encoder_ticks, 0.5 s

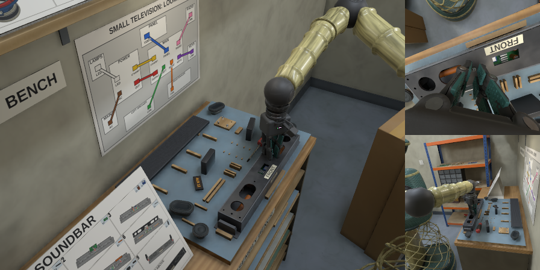R joints 117 56 62 127 99 77 -56, 583 -224 88, 0 0 -100, 85 52 0, 15. Torso joints 570. Base. Camera 631 727 897, 15 -77 -62, -98 -18 -1
3374,2690,2750,3490,3169,2924,1412,15,570,0,0,2048

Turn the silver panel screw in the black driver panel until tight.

3351,2679,2775,3482,3165,2931,740,15,570,0,0,2048
